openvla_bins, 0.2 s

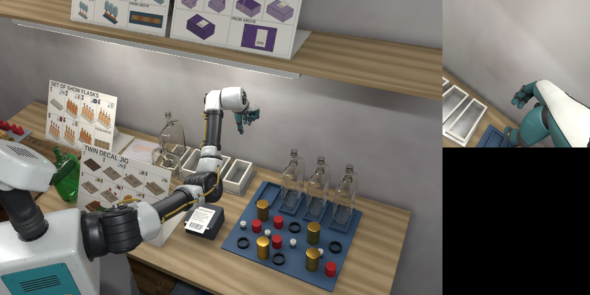R 86 -80 1629, 8 76 65, 39 -62 68, 42, tips 15 18 124, 24 75 125, 7 76 125, -10 40 66, -22 39 60. Base. Camera 1328, -8 -76 -65

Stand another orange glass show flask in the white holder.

161 138 112 127 119 120 112 128 128 128 128 128 128 128 128 128 128 128 128 128 128 128 128 128 128
